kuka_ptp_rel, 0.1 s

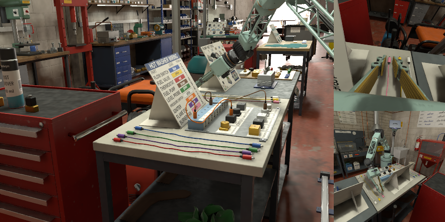R joints 53 53 81 80 40 -116, 848 -730 921, 79 0 -62, 0 -100 0, 26. Torso joints 46. Base. Camera 231 980 1315, 40 -87 -28, -91 -41 -3

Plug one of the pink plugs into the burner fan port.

PTP_REL {A1 -0.22, A2 0.52, A3 -0.62, A4 -0.05, A5 -0.14, A6 0.26}
